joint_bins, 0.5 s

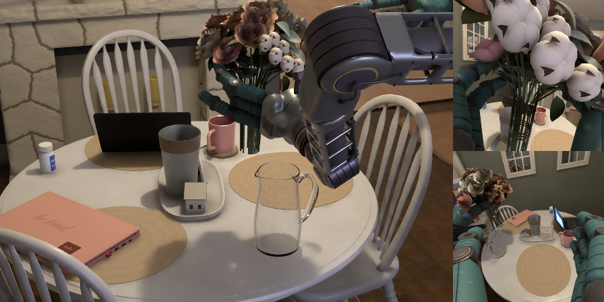R joints 43 28 -2 124 83 68 -67, 636 -302 1211, 70 70 -18, 68 -72 -15, 202, tips 0 -119 232, 37 116 235, 0 116 235, -37 116 235. L joints 51 63 27 124 110 75 -113, 733 133 1193, 82 -49 29, -53 -84 9, 112, tips 0 79 232, 37 -94 235, 0 -62 235, -37 -130 229. Torso joints 228. Camera -95 1604 1773, 48 -77 -42, -85 -52 -1

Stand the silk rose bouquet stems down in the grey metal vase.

128 128 128 128 128 128 128 255 128 128 128 128 128 128 128 128 128 128 128 128 100 137 129 67 111 97 187 117 128 126 128 128 129 128 128 130 128 128 130 130 128
